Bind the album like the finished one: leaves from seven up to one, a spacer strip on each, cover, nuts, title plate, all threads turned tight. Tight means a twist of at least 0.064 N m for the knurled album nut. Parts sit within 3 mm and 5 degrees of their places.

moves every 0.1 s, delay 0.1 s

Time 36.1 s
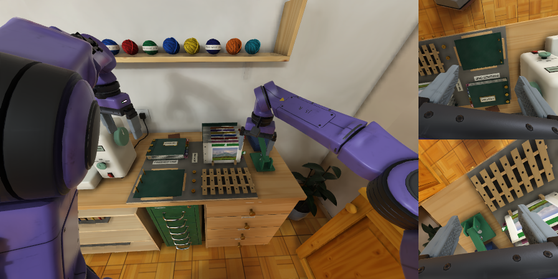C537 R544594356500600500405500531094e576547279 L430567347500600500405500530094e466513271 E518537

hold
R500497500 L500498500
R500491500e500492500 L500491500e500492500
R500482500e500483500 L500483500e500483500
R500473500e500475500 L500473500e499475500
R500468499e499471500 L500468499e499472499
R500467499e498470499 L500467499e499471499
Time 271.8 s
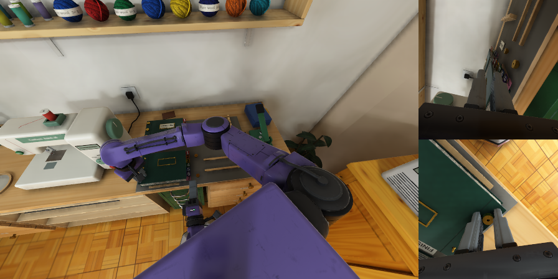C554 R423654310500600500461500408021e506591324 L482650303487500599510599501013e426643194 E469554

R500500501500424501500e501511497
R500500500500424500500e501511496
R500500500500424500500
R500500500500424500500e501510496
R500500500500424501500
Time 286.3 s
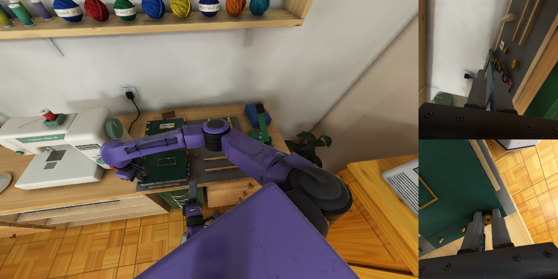C554 R423654310500600500471500404017e506593323 L482650303487500599510599501013e426643194 E469554

R500500500500552500500
R500500500500530500500
hold
hold
hold
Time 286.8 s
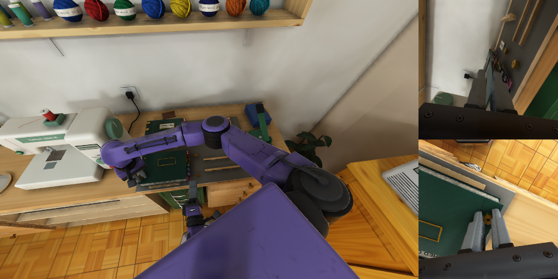C554 R423654310500600500425500434015e506590324 L482650303487500599510599501013e426643194 E469554

R500500500500501500500
hold
R500500500500503500500
R500500500500515500500
R500500500500527500500e499498500
R500500500500526500500
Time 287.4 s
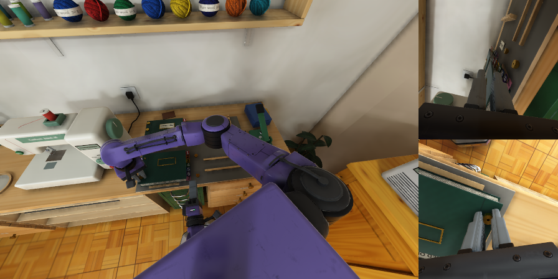C554 R423654310500600500420500440016e505590324 L482650303487500599510599501013e426643194 E469554

hold
hold
hold
hold
hold
R500500500500501500510
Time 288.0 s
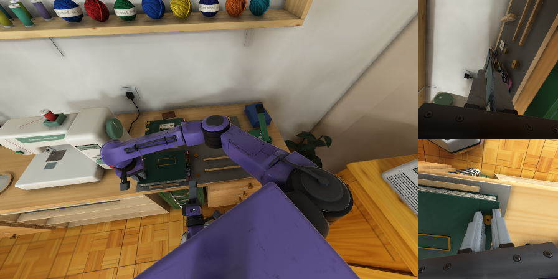C554 R423654310500600500410500456016e505590324 L482650303487500599510599501013e426643194 E469554

R500500500500500500507
hold
R500500500500500500500
R500499500
R500498500
R501495500500500500503
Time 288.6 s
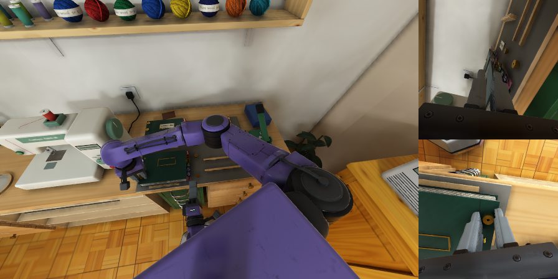C554 R423654310500600500410500457023e505590324 L482650303487500599510599501013e426643194 E469554

R504487502500499500500
R509481505500496500500
R521481512500490500500e522493517
R535487520500484500500e534497523
R547494527500480500500e547502527
